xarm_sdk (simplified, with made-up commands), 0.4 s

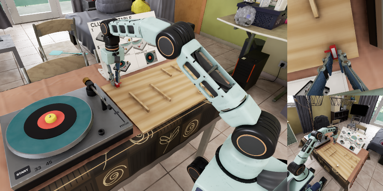R 686 -8 37, 1 0 -100, 17 99 0, 17. Base. Camera 39 476 583, 52 -58 -63, -73 -69 2
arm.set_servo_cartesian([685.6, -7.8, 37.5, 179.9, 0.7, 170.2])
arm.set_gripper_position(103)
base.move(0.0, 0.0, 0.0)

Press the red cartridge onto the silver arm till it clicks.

arm.set_servo_cartesian([668.1, 5.7, 95.3, 179.9, 0.9, 170.1])
arm.set_gripper_position(0)
base.move(0.1, 0.0, 0.0)
